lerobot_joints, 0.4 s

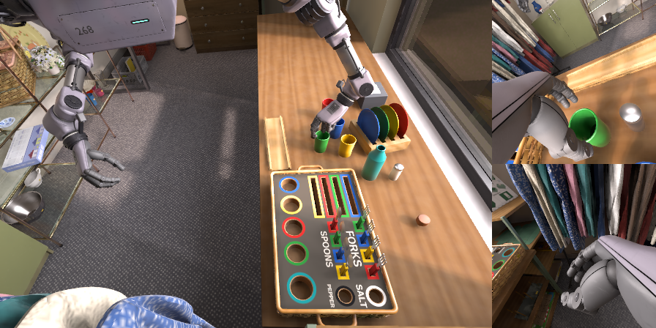R joints -59 3 139 39 -40 15, 177 -156 273, 9 72 -69, 96 -25 -14, 26, tips 15 26 125, 22 67 125, 5 67 125, -13 68 122, -33 68 109. L joints -42 56 56 126 -65 -147, -14 582 112, 0 0 -100, -24 97 0, 70, tips 15 -5 125, 24 -89 126, 5 -90 125, -11 -40 66, -27 -38 60. Torso joints 712. Base. Camera 714 217 851, -64 3 -77, 15 98 -9
{"right_j1.pos": -59.1, "right_j2.pos": 2.9, "right_j3.pos": 139.2, "right_j4.pos": 39.5, "right_j5.pos": -40.2, "right_j6.pos": 15.2, "right_grip.pos": 27, "right_thumb_x.pos": 15.2, "right_thumb_y.pos": 26.0, "right_thumb_z.pos": 124.5, "right_index_x.pos": 22.3, "right_index_y.pos": 67.4, "right_index_z.pos": 125.3, "right_middle_x.pos": 5.0, "right_middle_y.pos": 66.9, "right_middle_z.pos": 125.4, "right_ring_x.pos": -12.6, "right_ring_y.pos": 67.8, "right_ring_z.pos": 121.8, "right_little_x.pos": -32.5, "right_little_y.pos": 68.3, "right_little_z.pos": 109.5, "left_j1.pos": -42.4, "left_j2.pos": 55.8, "left_j3.pos": 55.9, "left_j4.pos": 126.0, "left_j5.pos": -65.1, "left_j6.pos": -146.7, "left_grip.pos": 72, "left_thumb_x.pos": 15.1, "left_thumb_y.pos": -4.8, "left_thumb_z.pos": 124.8, "left_index_x.pos": 24.3, "left_index_y.pos": -89.1, "left_index_z.pos": 125.8, "left_middle_x.pos": 5.0, "left_middle_y.pos": -89.7, "left_middle_z.pos": 125.3, "left_ring_x.pos": -11.3, "left_ring_y.pos": -40.1, "left_ring_z.pos": 66.3, "left_little_x.pos": -27.1, "left_little_y.pos": -37.7, "left_little_z.pos": 59.9, "t1.pos": 712.2, "forward.pos": 0.0, "left.pos": 0.0, "turn_left.pos": 0.0}

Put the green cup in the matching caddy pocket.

{"right_j1.pos": -59.1, "right_j2.pos": 2.8, "right_j3.pos": 139.2, "right_j4.pos": 39.5, "right_j5.pos": -40.2, "right_j6.pos": 15.1, "right_grip.pos": 27, "right_thumb_x.pos": 15.3, "right_thumb_y.pos": 25.6, "right_thumb_z.pos": 124.5, "right_index_x.pos": 22.3, "right_index_y.pos": 67.2, "right_index_z.pos": 125.6, "right_middle_x.pos": 5.0, "right_middle_y.pos": 67.2, "right_middle_z.pos": 125.4, "right_ring_x.pos": -13.0, "right_ring_y.pos": 67.7, "right_ring_z.pos": 121.8, "right_little_x.pos": -32.4, "right_little_y.pos": 68.4, "right_little_z.pos": 109.4, "left_j1.pos": -28.1, "left_j2.pos": 49.0, "left_j3.pos": 39.7, "left_j4.pos": 114.9, "left_j5.pos": -72.0, "left_j6.pos": -151.3, "left_grip.pos": 72, "left_thumb_x.pos": 15.1, "left_thumb_y.pos": -4.5, "left_thumb_z.pos": 124.8, "left_index_x.pos": 24.4, "left_index_y.pos": -89.0, "left_index_z.pos": 125.8, "left_middle_x.pos": 5.0, "left_middle_y.pos": -89.8, "left_middle_z.pos": 125.4, "left_ring_x.pos": -11.3, "left_ring_y.pos": -40.1, "left_ring_z.pos": 66.6, "left_little_x.pos": -27.2, "left_little_y.pos": -38.0, "left_little_z.pos": 59.4, "t1.pos": 712.3, "forward.pos": 0.0, "left.pos": 0.0, "turn_left.pos": 0.0}
